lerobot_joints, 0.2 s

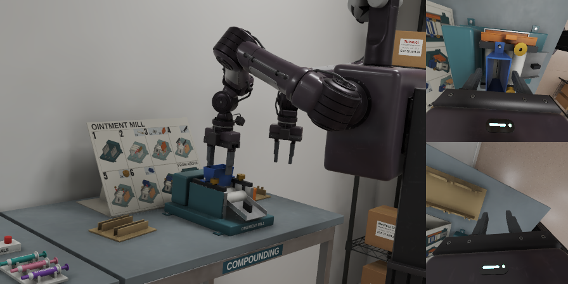R joints 125 63 -132 104 -76 12 18, 460 -359 151, 0 0 -100, -95 -32 0, 40. L joints 113 0 -120 78 -65 27 -113, 517 -29 156, 1 0 -100, -98 19 -1, 68. Torso joints 802. Base. Camera -428 1528 549, 52 -84 -17, -84 -54 8
{"right_j1.pos": 124.8, "right_j2.pos": 62.5, "right_j3.pos": -132.0, "right_j4.pos": 103.8, "right_j5.pos": -75.9, "right_j6.pos": 12.2, "right_j7.pos": 18.4, "right_grip.pos": 36, "left_j1.pos": 112.5, "left_j2.pos": -0.4, "left_j3.pos": -119.6, "left_j4.pos": 77.7, "left_j5.pos": -65.2, "left_j6.pos": 27.5, "left_j7.pos": -112.7, "left_grip.pos": 62, "t1.pos": 801.7, "forward.pos": 0.0, "left.pos": 0.0, "turn_left.pos": 0.0}

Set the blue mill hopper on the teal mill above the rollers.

{"right_j1.pos": 124.8, "right_j2.pos": 62.5, "right_j3.pos": -132.0, "right_j4.pos": 103.9, "right_j5.pos": -75.9, "right_j6.pos": 12.2, "right_j7.pos": 18.5, "right_grip.pos": 36, "left_j1.pos": 113.2, "left_j2.pos": 0.1, "left_j3.pos": -119.2, "left_j4.pos": 78.2, "left_j5.pos": -65.5, "left_j6.pos": 27.7, "left_j7.pos": -112.7, "left_grip.pos": 62, "t1.pos": 801.8, "forward.pos": 0.1, "left.pos": 0.0, "turn_left.pos": 0.0}
